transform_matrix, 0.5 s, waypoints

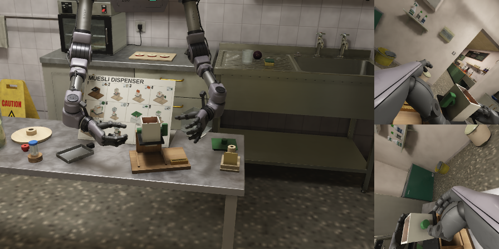R 523 -123 153, 0 100 0, 87 0 -50, 35, tips 15 22 124, 23 72 125, 5 71 125, -11 40 66, -27 38 60. L 521 97 167, 6 -97 -23, -100 -4 -7, 96, tips 15 37 107, 29 -132 104, 5 -133 105, -19 -132 102, -44 -123 84. Base. Camera 1879 -192 756, -90 21 -39, 22 97 3
right matrix: 0.501 0.865 0.001 0.523 0.003 -0.002 1.000 -0.123 0.865 -0.501 -0.004 0.153; gripper: 0.035; thumb: 0.015 0.022 0.124; index: 0.023 0.072 0.125; middle: 0.005 0.071 0.125; ring: -0.011 0.040 0.066; little: -0.027 0.038 0.060
left matrix: -0.057 -0.997 0.056 0.521 -0.233 -0.041 -0.972 0.097 0.971 -0.068 -0.230 0.167; gripper: 0.096; thumb: 0.015 0.037 0.107; index: 0.029 -0.132 0.104; middle: 0.005 -0.133 0.105; ring: -0.019 -0.132 0.102; little: -0.044 -0.123 0.084
base: 0.000 0.000 0.000

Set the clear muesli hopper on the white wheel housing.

right matrix: 0.408 0.906 -0.111 0.502 0.074 0.089 0.993 -0.139 0.910 -0.414 -0.030 0.184; middle: 0.005 0.072 0.125; little: -0.027 0.038 0.059
left matrix: -0.108 -0.994 0.019 0.510 -0.354 0.020 -0.935 0.132 0.929 -0.108 -0.354 0.173; thumb: 0.015 0.030 0.113; index: 0.028 -0.122 0.114; middle: 0.005 -0.123 0.115; ring: -0.018 -0.122 0.111; little: -0.043 -0.116 0.092
